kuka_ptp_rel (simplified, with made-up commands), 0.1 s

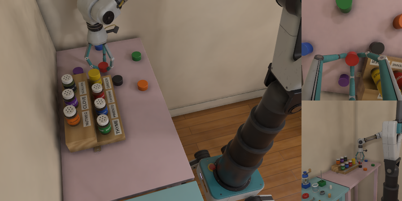R joints 76 63 -97 93 82 -71 -40, 559 -441 34, 0 0 -100, 31 95 0, 38, tips 0 -24 197, 22 14 198, -22 15 198. Torso joints 466. Base. Camera 528 386 796, -14 -60 -79, -98 22 0

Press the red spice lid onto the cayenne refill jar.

PTP_REL {A1 1.94, A2 -0.04, A3 0.67, A4 1.53, A5 0.83, A6 -2.49, A7 1.88}
GRIP(47.3)
